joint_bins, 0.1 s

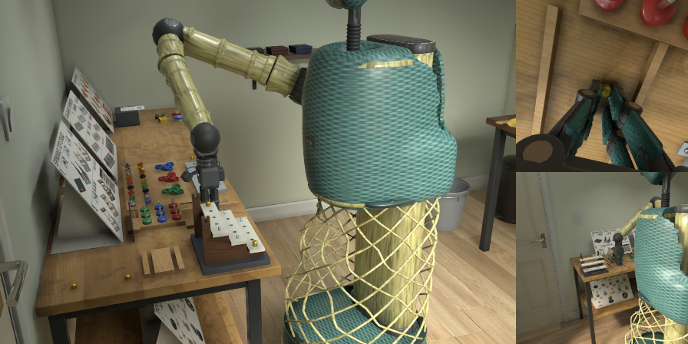R joints 117 30 52 129 -85 -57 -80, 531 -48 18, 0 0 -100, -18 -98 0, 13. Torso joints 542. Base. Camera 1031 1366 711, -40 -84 -36, -90 44 -3

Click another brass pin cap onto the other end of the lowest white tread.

129 128 128 128 129 128 127 0 128 128 128 128
